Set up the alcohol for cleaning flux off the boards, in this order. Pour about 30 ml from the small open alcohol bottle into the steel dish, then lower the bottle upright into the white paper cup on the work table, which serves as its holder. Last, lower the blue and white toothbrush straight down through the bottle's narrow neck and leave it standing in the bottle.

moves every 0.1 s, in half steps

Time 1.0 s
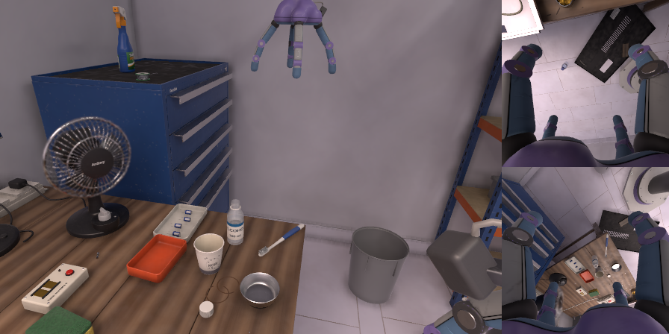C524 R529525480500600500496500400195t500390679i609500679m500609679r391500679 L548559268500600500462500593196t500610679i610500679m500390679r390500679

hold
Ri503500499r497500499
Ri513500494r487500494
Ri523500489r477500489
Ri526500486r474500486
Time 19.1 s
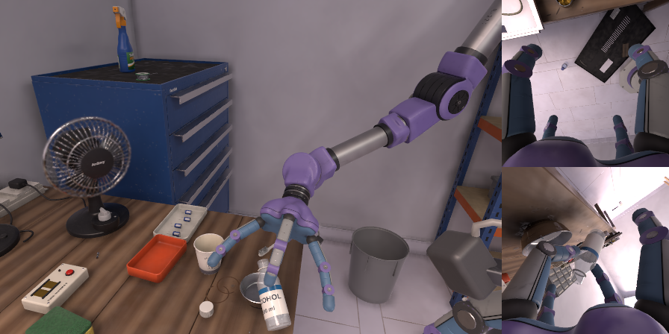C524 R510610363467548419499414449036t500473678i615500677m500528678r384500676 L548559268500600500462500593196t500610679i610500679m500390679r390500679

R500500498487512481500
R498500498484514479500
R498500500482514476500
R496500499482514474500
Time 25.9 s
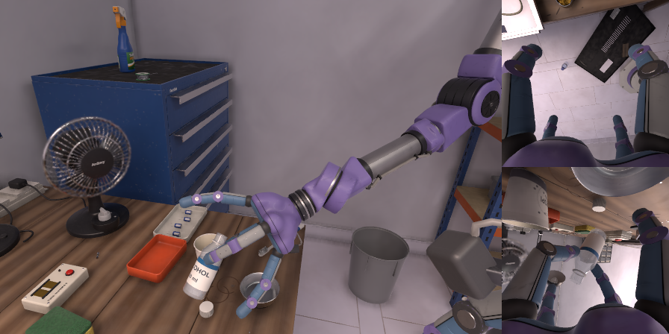C524 R483599369414544474499447415036t500473678i615500677m500528678r384500676 L548559268500600500462500593196t500610679i610500679m500390679r390500679

R481470529528506479500
R482468531529502477500
R485470538529498477500
R487470540529494477500
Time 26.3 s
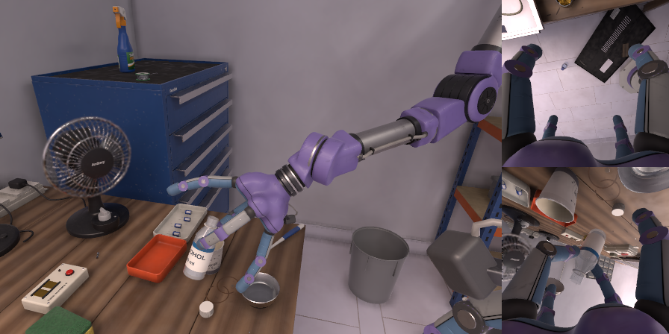C524 R479593376422561486490466406036t500473678i615500677m500528678r384500676 L548559268500600500462500593196t500610679i610500679m500390679r390500679

R490474543529492477500
R492472545527490476500
R491474549527490474500
R493474552525490474500
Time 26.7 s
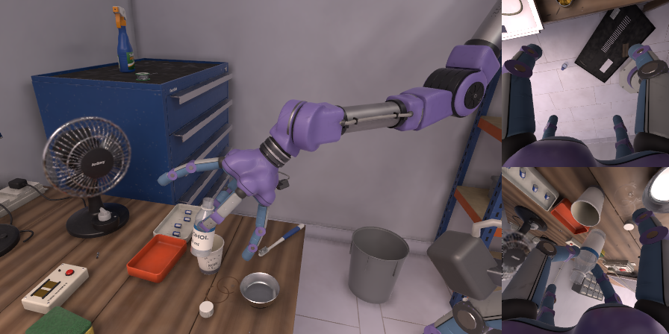C524 R478588386434575494494487401036t500473678i615500677m500528678r384500676 L548559268500600500462500593196t500610679i610500679m500390679r390500679

R494482546522490478500
R497490538517492483500
R497502526512494488500
R498508514507498493500
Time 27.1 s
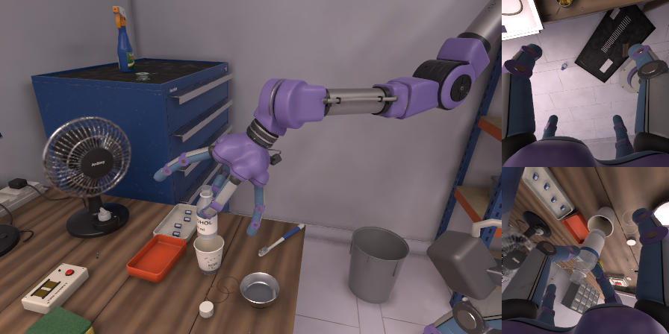C524 R477586394444583501499500400036t500473678i615500677m500528678r384500676 L548559268500600500462500593196t500610679i610500679m500390679r390500679

R499510504503500496500
R500504500
hold
hold
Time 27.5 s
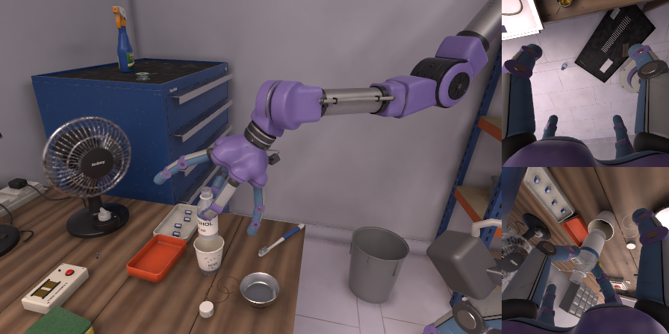C524 R477588395446584502500502400036t500473678i615500677m500528678r384500676 L548559268500600500462500593196t500610679i610500679m500390679r390500679

hold
hold
hold
R500500498
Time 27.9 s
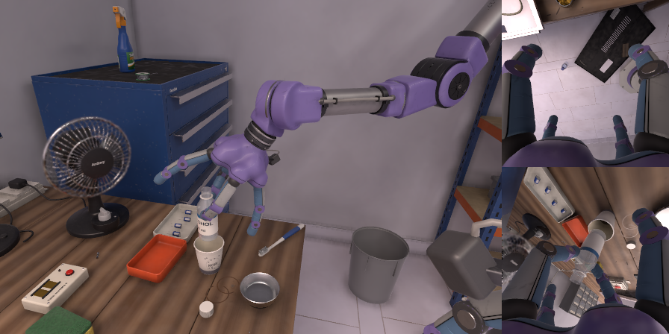C524 R477588395446584502500502400036t500473678i615500677m500528678r384500676 L548559268500600500462500593196t500610679i610500679m500390679r390500679

hold
hold
hold
R500508500
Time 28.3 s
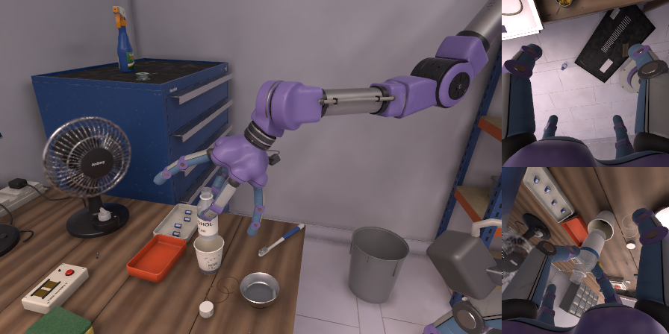C524 R477588395446584502500502400036t500473678i615500677m500528678r384500676 L548559268500600500462500593196t500610679i610500679m500390679r390500679

R502520500
R502536500
R500548500500500502500
R500554500
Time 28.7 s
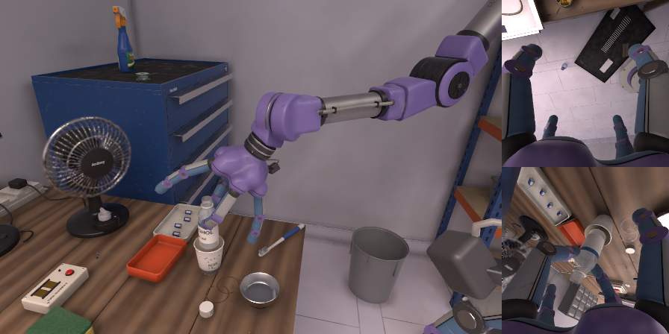C524 R477595394445584502500502400036t500473678i615500677m500528678r384500676 L548559268500600500462500593196t500610679i610500679m500390679r390500679

R502556500
R500550500
R500542500
R500528500
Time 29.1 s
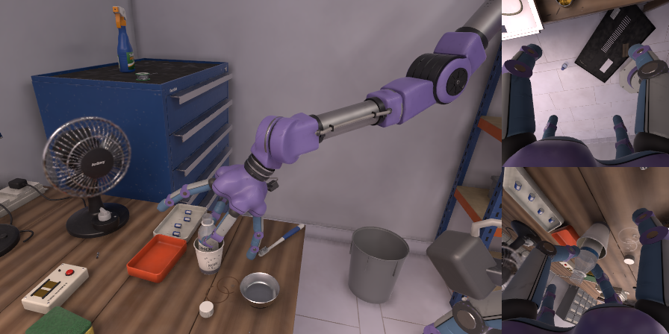C524 R477605394445584502500502400036t500473678i615500677m500528678r384500676 L548559268500600500462500593196t500610679i610500679m500390679r390500679

R502520500
R500512500
R500508500
R500504500
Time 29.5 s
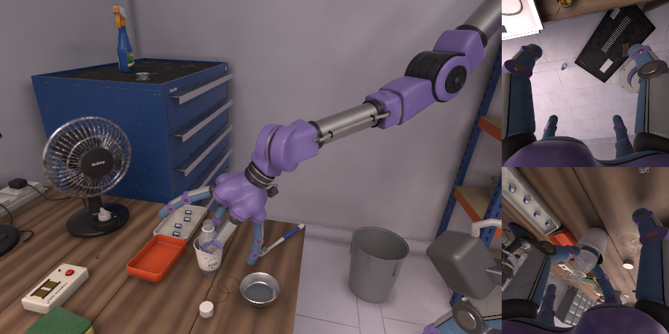C524 R478609395445584502500502400036t500473678i615500677m500528678r384500676 L548559268500600500462500593196t500610679i610500679m500390679r390500679

hold
hold
Rt500511495m499484493
Rt500504499m500494498
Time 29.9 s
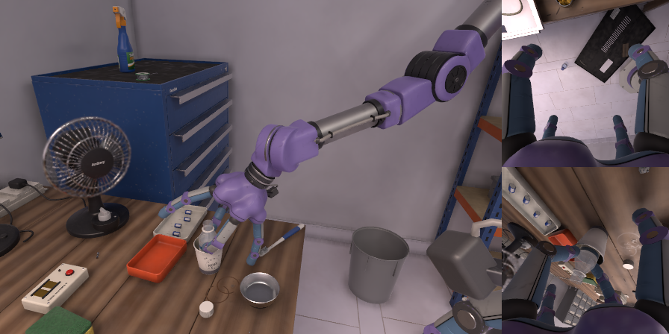C524 R478609395445584502500502400036t500473678i615500677m500528678r384500676 L548559268500600500462500593196t500610679i610500679m500390679r390500679

Rt500499500m500501500
Rt500497500m500503500
Rt500497499m500503499
Rm500503500
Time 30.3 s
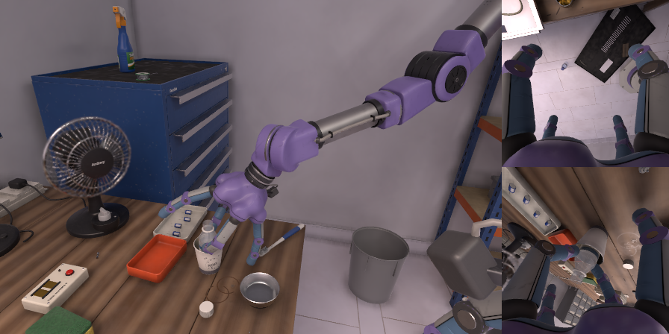C524 R478609395445584502500502400040t500471678i615500677m499530678r384500676 L548559268500600500462500593196t500610679i610500679m500390679r390500679

Rt500497500i502500499r498500499
hold
R500500500t500492501i509500496m501509501r492500496
R502494498i518500490m501511501r485500492
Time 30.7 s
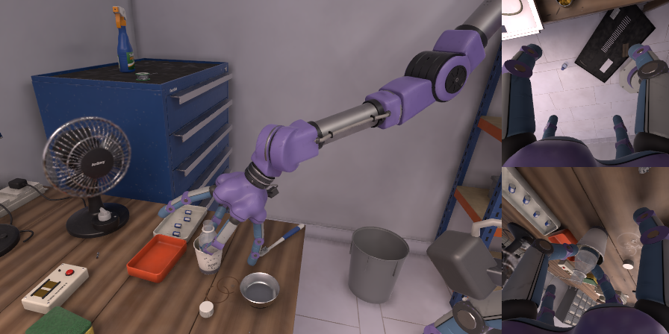C524 R478609395445584502500502400046t500467678i618500676m499533678r382500675 L548559268500600500462500593196t500610679i610500679m500390679r390500679

R506488499i520500488m501512501r479500487
R510476500t500488500i518500488m501517500r482500488
R514466501t500489500i513500491m500510500r485500490
R518454499i509500493m500506500r491500493
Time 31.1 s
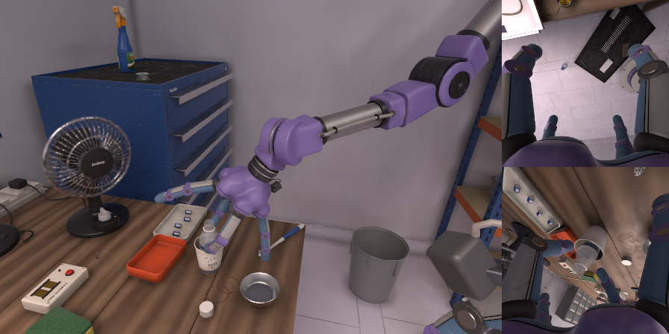C524 R480604394445584502500502400076t500454679i640500662m500549679r360500662 L548559268500600500462500593196t500610679i610500679m500390679r390500679

R521448498r495500496
R523444498r498500498
R522446500i502500498
R518458501i501500499r499500499
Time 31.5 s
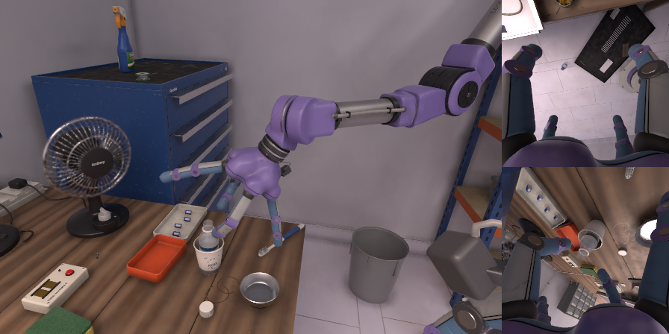C524 R485593394445583502500502400080t500451679i645500658m500550679r355500658 L548559268500600500462500593196t500610679i610500679m500390679r390500679

R512472500
R504486499
hold
R500500500
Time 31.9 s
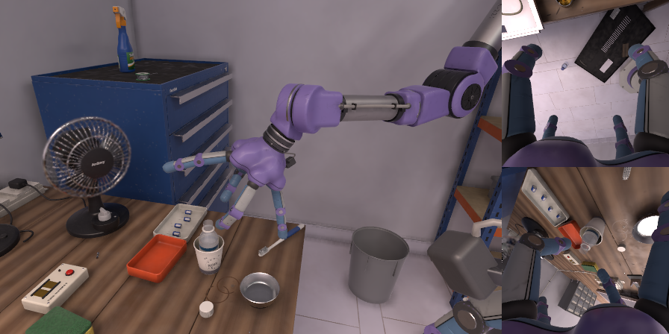C524 R486589394445584502500502400080t500451679i646500658m500550679r354500657 L548559268500600500462500593196t500610679i610500679m500390679r390500679

hold
Rt500499500
Rt500491503i495500504m500508503r505500504
Rt500474505i484500512m500527505r516500512
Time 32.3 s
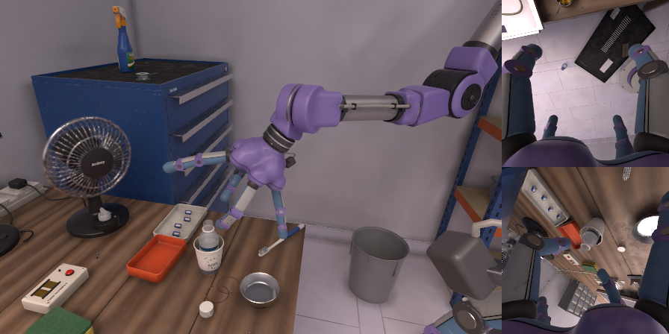C524 R486589394445584502500502400083t500449679i645500658m500551679r355500658 L548559268500600500462500593196t500610679i610500679m500390679r390500679

Rt500456503i472500517m500547502r528500518
Rt500451497i470500517m500550497r531500517
Rt500465495i478500511m500536495
Rt500482496r512500505
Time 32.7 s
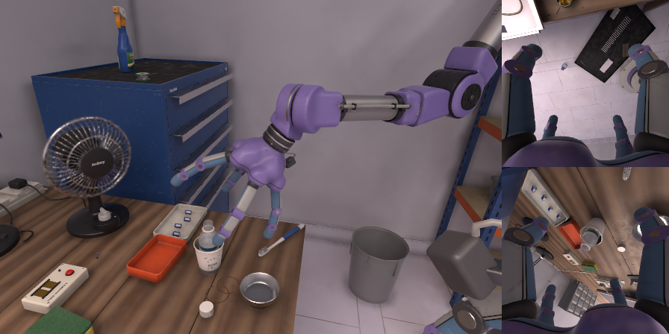C524 R486589394445584502500502400187t500396680i615500677m500603681r386500677 L548559268500600500462500593196t500610679i610500679m500390679r390500679

Ri495500502
Rt500497500
Rt500499500
Rt500507500i494500500m500495500r507500500
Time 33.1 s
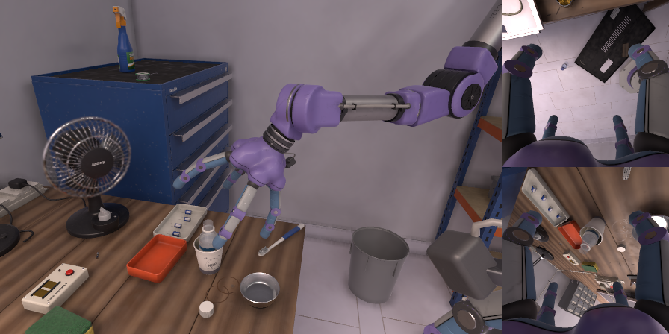C524 R486589394445584502500502400195t500389679i610500679m500609679r390500678 L548559268500600500462500593196t500610679i610500679m500390679r390500679

R502502502500496498500t500513500i488500500m500488500r513500500
R504506503503490496500i488500500r512500500
R509510506505482493500t500508500i489500500m500489500r512500500
R513512508510476490500t500505500i489500500m500489500r512500500
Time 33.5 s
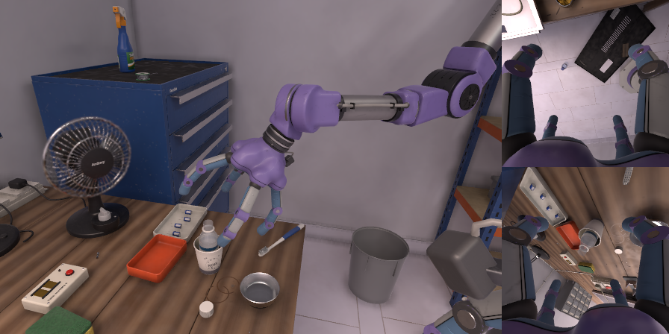C524 R487590395447585500505503400176t500402679i598500679m500598679r403500679 L548559268500600500462500593196t500610679i610500679m500390679r390500679

R514512511510470490500t500505500i489500500m500489500r512500500
R516514511510468490500t500506500i489500500m500489500r512500500
R518516511510468488500t500507500i489500500m500489500r512500500
R516516511510468488500t500508500i488500500m500489500r512500500
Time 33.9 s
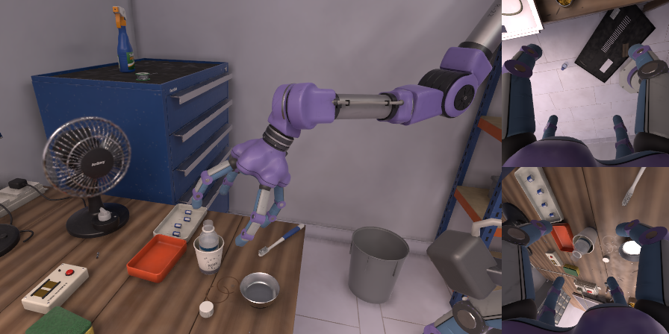C524 R491593397455589496530511405154t500410679i584500679m500584679r419500679 L548559268500600500462500593196t500610679i610500679m500390679r390500679

R514514511510466488500t500508500i488500500m500489500r512500500
R516514511510466490500t500509500i488500500m500489500r512500500
R516514511508468489500t500509500i488500500m500489500r512500500
R518516511508468487500t500509500i488500500m500488500r512500500
